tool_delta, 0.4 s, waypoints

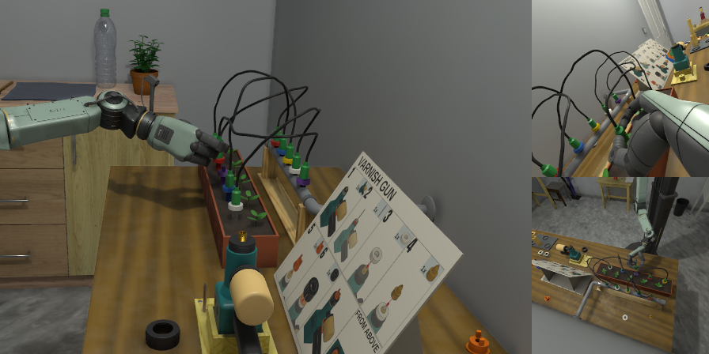R -70 411 1340, 80 39 46, 49 1 -87, 3, tips 24 40 128, 26 70 130, 8 54 76, -13 52 67. Base. Camera 564, 2 33 94, 100 -7 0

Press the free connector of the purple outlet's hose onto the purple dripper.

R485495524502504498497t502515493i501486493m500500500r500499501 B500500500
